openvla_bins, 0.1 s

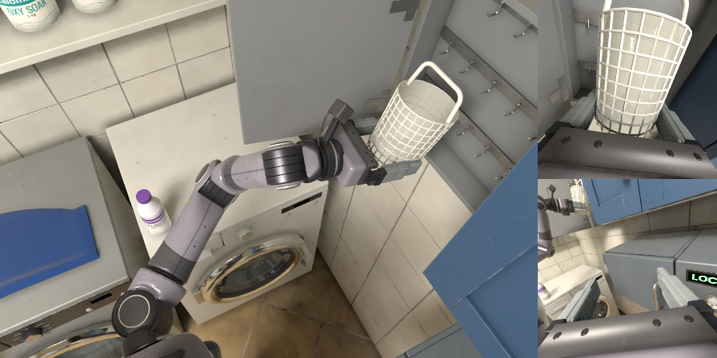R 237 610 531, 34 -76 55, 94 31 -16, 94. L 215 -57 698, 92 -18 35, 35 77 -53, 88. Camera 1136, -2 -53 -85

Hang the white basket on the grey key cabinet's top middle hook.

128 128 128 128 128 128 255 130 119 114 124 123 133 217
